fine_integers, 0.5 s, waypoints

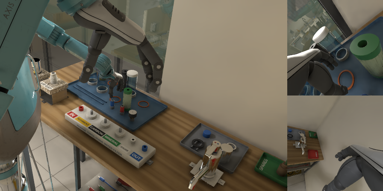R 418 -302 544, 0 0 -100, 100 -1 0, 96, tips 15 -12 123, 21 106 124, 4 106 125. L 393 440 50, 0 0 -100, -50 -87 0, 59, tips 15 -10 124, 24 -84 125, 6 -84 125. Base. Camera 425 -706 771, 8 84 -53, 99 -3 10
41783,-30200,54403,22288,22116,2,9600,1503,-1202,12308,2122,10565,12425,404,10633,12532,39287,44048,4988,30333,-8074,49,5869,1524,-1016,12437,2376,-8393,12537,592,-8378,12529,0,0,0

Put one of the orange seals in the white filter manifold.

41805,-30201,54384,22291,22115,0,9600,1500,-1198,12308,2123,10560,12426,403,10630,12534,39434,44068,1690,30332,-8075,57,5909,1536,-984,12439,2381,-8409,12537,593,-8394,12532,2,-13,0
